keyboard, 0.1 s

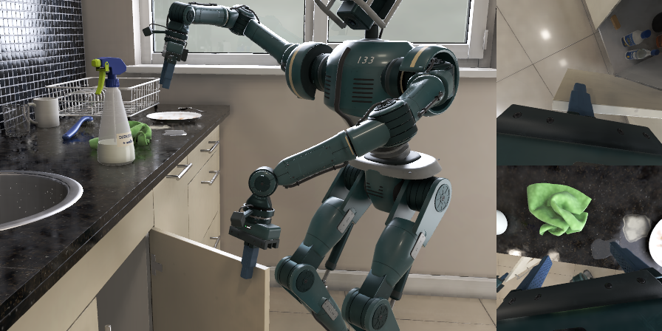R -251 151 1656, -27 96 -6, -23 0 97, 110. L -1 522 1123, -18 98 -11, -71 -5 71, 0. Camera 1180, 0 24 97, 100 0 0

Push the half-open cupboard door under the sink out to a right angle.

L> d8 w10
